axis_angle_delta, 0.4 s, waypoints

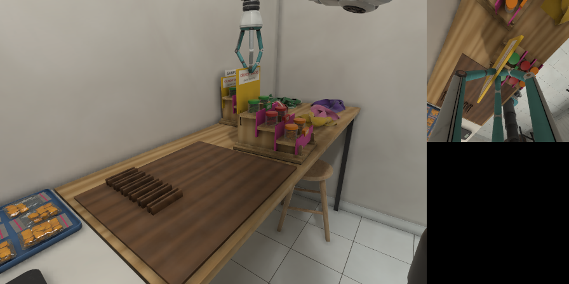R 578 -565 304, 2 -1 -100, -100 -9 -2, 1, tips 0 -10 199, 2 3 198, -6 3 197. Base. Camera 89 233 370, 62 -70 -36, -76 -64 -6

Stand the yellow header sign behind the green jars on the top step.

position: -0.3 0.0 -1.2; gripper: 0.9; thumb: 0.0 1.5 -0.5; index: -1.7 -1.3 -0.9; middle: 1.5 -0.9 -0.7
base: 0.0 0.0 0.0
